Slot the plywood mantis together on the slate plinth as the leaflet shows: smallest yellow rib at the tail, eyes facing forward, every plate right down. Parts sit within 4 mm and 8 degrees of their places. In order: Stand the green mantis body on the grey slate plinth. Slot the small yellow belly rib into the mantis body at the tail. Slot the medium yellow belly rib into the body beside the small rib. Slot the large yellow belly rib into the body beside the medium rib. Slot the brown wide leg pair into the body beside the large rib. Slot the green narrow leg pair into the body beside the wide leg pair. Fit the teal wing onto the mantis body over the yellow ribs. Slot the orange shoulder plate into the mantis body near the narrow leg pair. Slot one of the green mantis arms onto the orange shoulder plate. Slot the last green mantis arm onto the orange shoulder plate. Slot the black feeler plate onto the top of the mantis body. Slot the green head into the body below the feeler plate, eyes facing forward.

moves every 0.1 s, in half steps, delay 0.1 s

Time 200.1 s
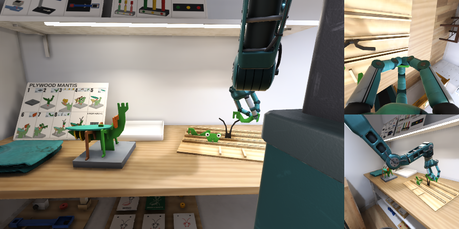C514 R586540418548587489564457437001t500493651i506503652m488507652e550498352

R385480481496496502500
R386484479496496502500
R386488479496496502500
R385490481496498502500
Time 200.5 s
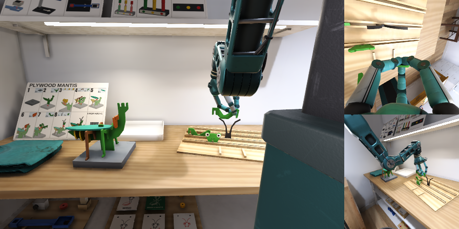C514 R562535415548587488566455440001t500493651i506503652m488507652e541500349

R385492481496498502500
R385492483496498502500
R386492485496496502500
R383492488
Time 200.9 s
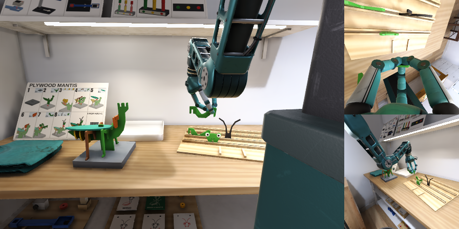C514 R539534411548587487568454443001t500493651i506503651m488507652e531501348

R382492489499498501500
R384492491499496501500
R384492491
R383492488499496501500
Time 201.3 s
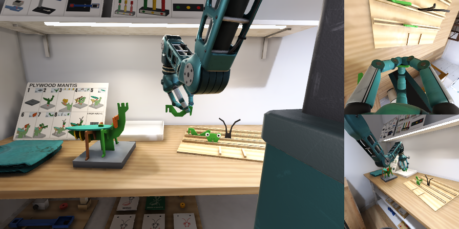C514 R514532409548587487569453445001t500493651i506503651m488507652e521499350

R385492483
R399494483
R422496485501498501500
R441496487
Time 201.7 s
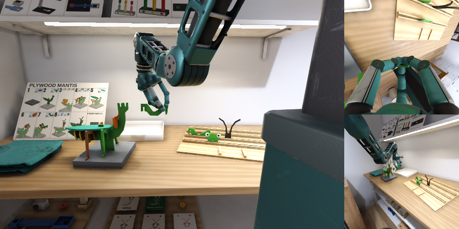C514 R491530406548587487570453447001t500493651i506503651m488507652e510494352

R447496487
R453496489500498500500
R461498492
R467500491500498503500
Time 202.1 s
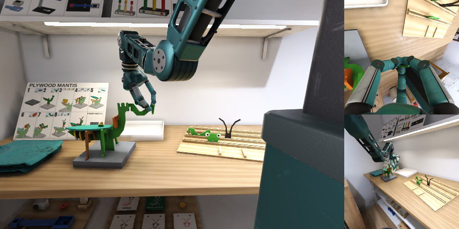C514 R480530403549587488571453447001t500493651i506503651m488507652e503491352

R469500493
R473500494
R481500497
R484502496
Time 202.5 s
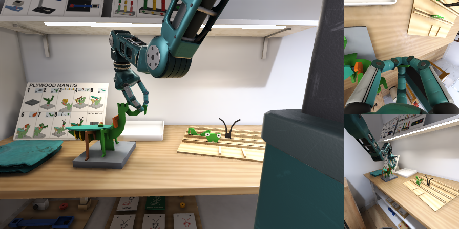C514 R473530402548587489572454448001t500493651i506503651m488507652e500489352

R486502498
R487500499
hold
hold
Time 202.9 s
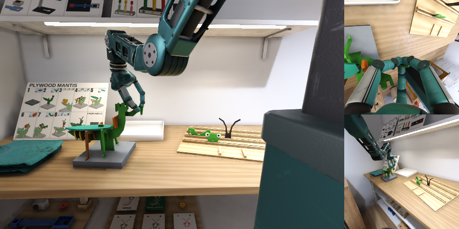C514 R470530401548587489572454448001t500493651i506503651m488507652e498488352

hold
R500502500500500497500
R500502500501498496500
R499504499503498494500
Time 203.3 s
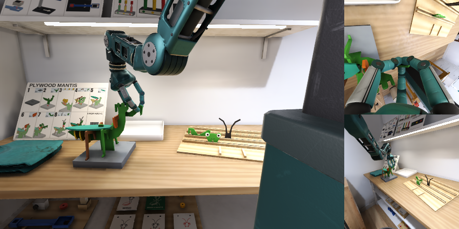C514 R470530401549587489571453448001t500493651i506503651m488507652e498488352

R500504497503498494500
R500504497501498496500
R500504500501498496500
R500508500
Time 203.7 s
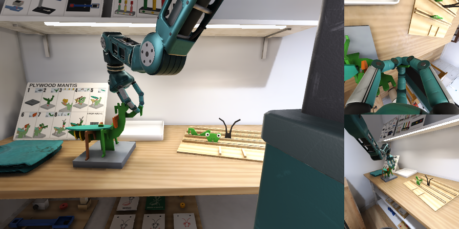C514 R470531401552585491570451448001t500493651i506503651m488507652e497488351

R500512500
R501516499
R501516499
R500512500
